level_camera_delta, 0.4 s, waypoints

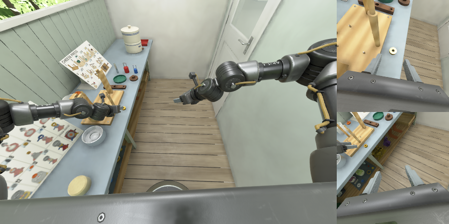R 68 438 451, -46 71 54, 76 0 65, 66. L -357 590 505, -2 70 72, 100 0 3, 60. Base. Camera 1448, 0 78 62, 100 0 0

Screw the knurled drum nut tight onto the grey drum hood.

R500500500 L501580572498499500500 B500500500
